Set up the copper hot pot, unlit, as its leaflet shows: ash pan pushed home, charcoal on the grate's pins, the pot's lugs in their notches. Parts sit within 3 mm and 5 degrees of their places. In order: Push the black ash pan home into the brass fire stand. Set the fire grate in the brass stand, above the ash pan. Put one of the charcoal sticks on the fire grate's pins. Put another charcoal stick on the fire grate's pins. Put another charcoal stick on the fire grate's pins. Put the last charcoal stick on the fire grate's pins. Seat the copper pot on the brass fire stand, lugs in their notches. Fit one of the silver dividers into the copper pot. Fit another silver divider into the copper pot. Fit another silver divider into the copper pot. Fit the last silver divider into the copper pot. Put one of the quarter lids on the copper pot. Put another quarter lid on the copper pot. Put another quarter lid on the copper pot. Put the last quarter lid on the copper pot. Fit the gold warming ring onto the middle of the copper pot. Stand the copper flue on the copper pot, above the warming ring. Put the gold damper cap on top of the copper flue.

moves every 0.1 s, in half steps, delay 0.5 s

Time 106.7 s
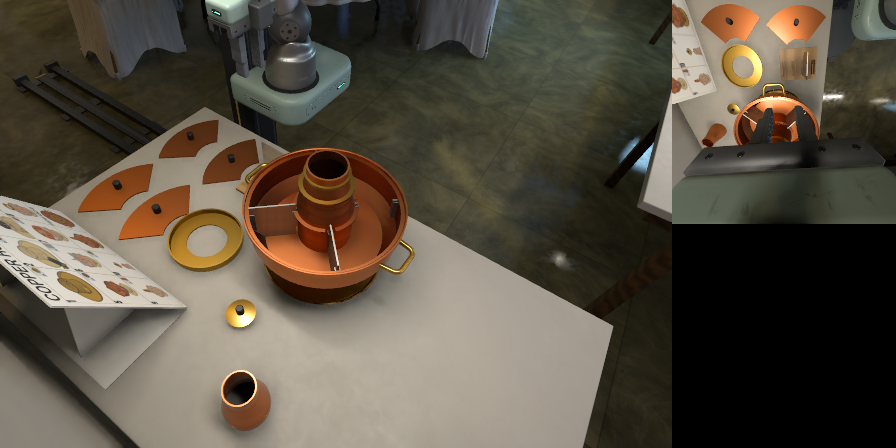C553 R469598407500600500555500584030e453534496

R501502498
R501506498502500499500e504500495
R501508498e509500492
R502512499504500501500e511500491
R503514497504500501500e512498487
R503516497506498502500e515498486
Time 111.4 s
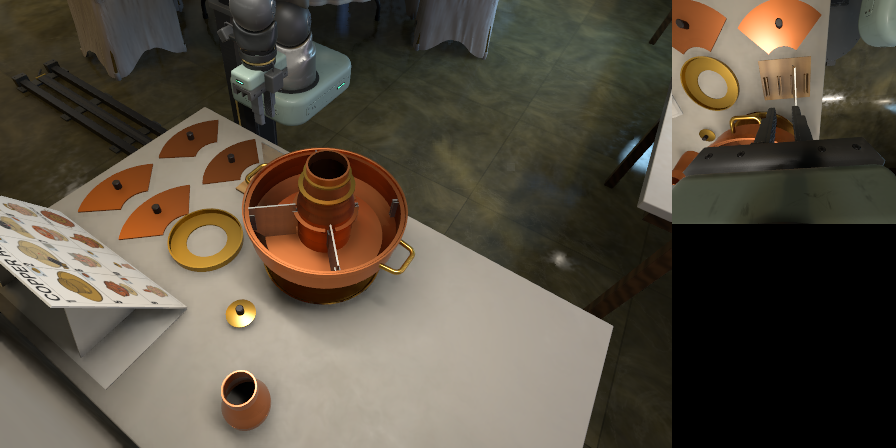C553 R470640424500600500556499583022e477530499

hold
R500502500
hold
hold
R500518500
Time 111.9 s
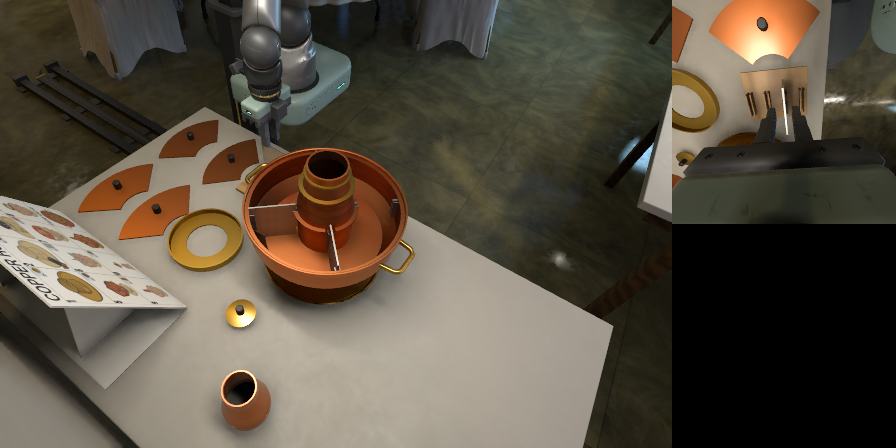C553 R471660431500600500557499582022e475532489

R498534499
R498538499
R499534502498500499492
R500522500
R500508500499500502486
hold
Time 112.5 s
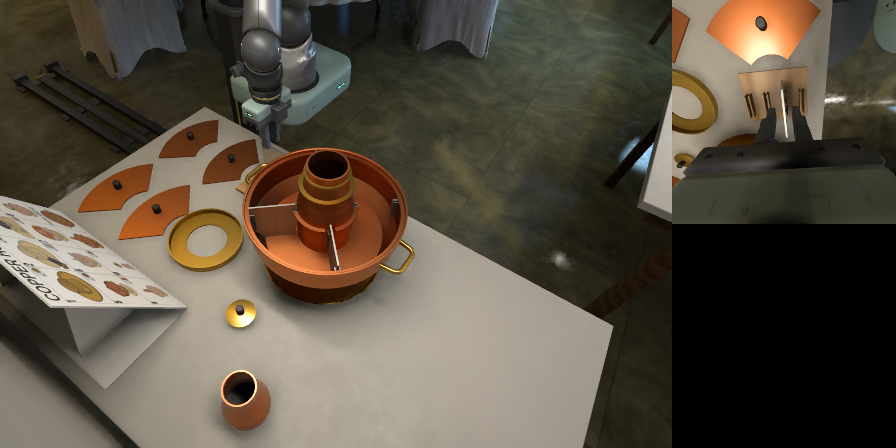C553 R471662431500600500557499582022e475532486

R500498500500500500500
R500482500
R500462500
R500442500
R500428500500504500500
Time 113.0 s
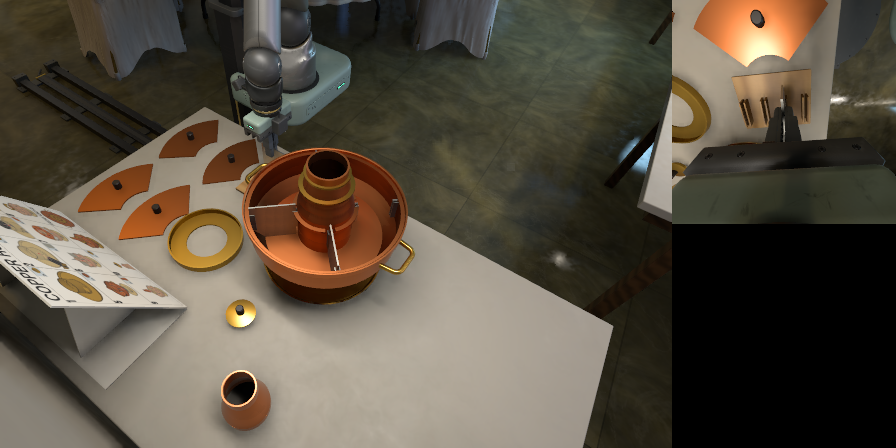C553 R471669431500600500557500582002e474534479

R504410499500516500500
R510398495500528500500
R520396489502538499500
R532400484502546499500
R544410478500552500500
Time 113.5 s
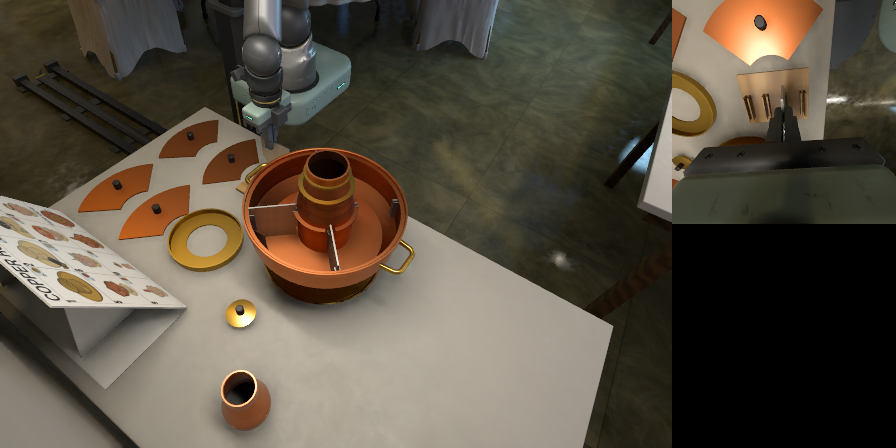C553 R471662431500600500557500582002e475532487

R554422472500554500500
R562436466500558500500
R570450462500560500500
R573464459500560500500
R576476456501562498500
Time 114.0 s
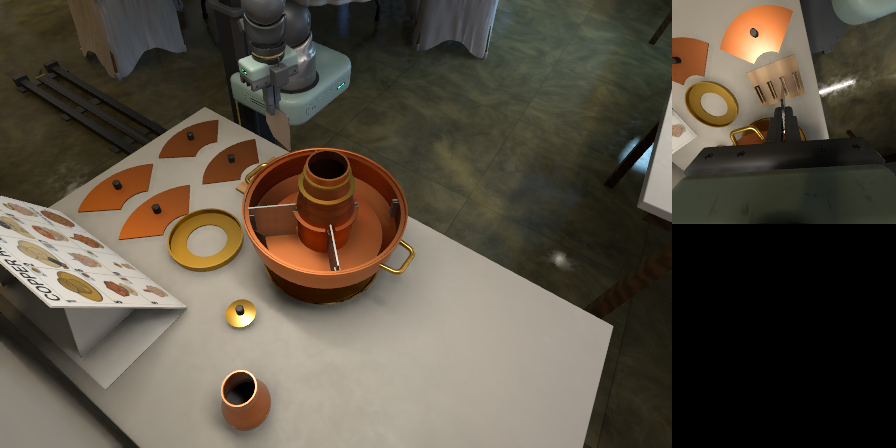C553 R475634429500600500579500562002e478529507

R578484455501564498500
R578492455500564500500
R577500452498562499500
R574506449498562499500e506514431
R574512447500562500500
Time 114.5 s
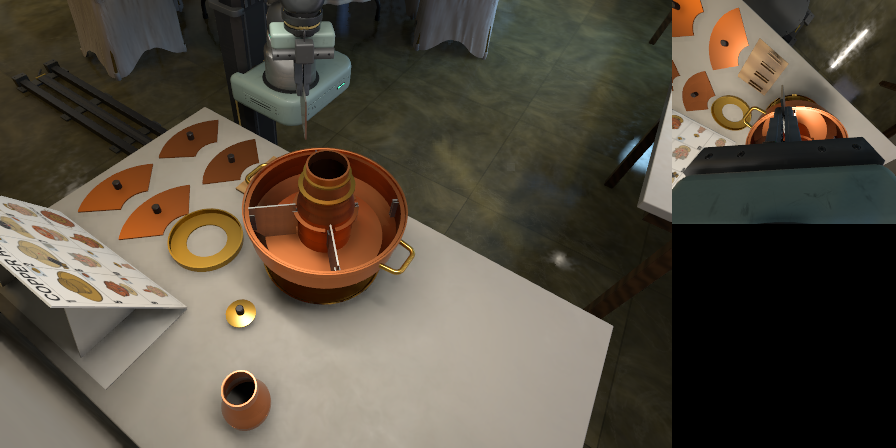C553 R493618420499600500599501510002e479530504

R570518446500562500500
R571522444498562499500
R565526438498562499500
R556530431498560499500
R545532428498558499500
